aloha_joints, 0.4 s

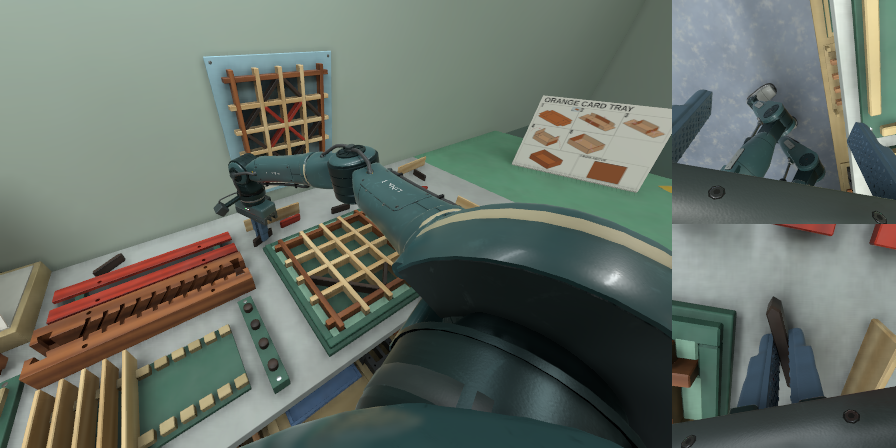R joints 83 35 -98 47 -87 78 -85, 603 -352 21, 0 -1 -100, 99 12 0, 10. L joints 102 94 -96 128 -87 95 81, 309 387 147, 0 0 -100, 72 -69 0, 110. Torso joints 403. Base. Head -50 38. Camera 85 -66 494, 51 -60 -62, -77 -64 0
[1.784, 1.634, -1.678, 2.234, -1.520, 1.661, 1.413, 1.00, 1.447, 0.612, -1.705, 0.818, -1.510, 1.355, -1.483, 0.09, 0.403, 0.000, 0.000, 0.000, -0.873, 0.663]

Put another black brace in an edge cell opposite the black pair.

[1.784, 1.634, -1.678, 2.235, -1.520, 1.661, 1.413, 1.00, 1.461, 0.619, -1.704, 0.832, -1.511, 1.369, -1.477, 0.00, 0.403, 0.000, 0.000, 0.000, -0.872, 0.663]
